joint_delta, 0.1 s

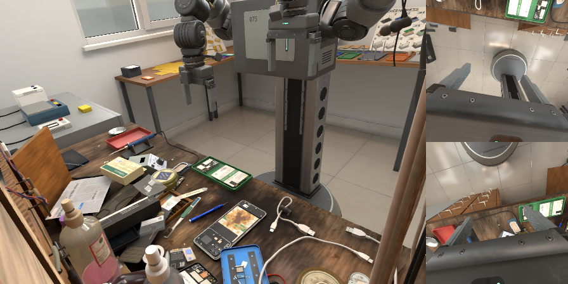R joints 133 -4 -134 110 -34 27 -159, 455 -36 154, 0 0 -100, 0 100 0, 110. L joints 138 38 -105 138 -72 36 6, 359 231 266, 1 0 -100, -9 -100 0, 110. Torso joints 624. Base. Camera 943 583 425, -57 -68 -47, -72 68 -11

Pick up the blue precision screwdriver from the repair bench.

L500501500500500500499500 B500500500
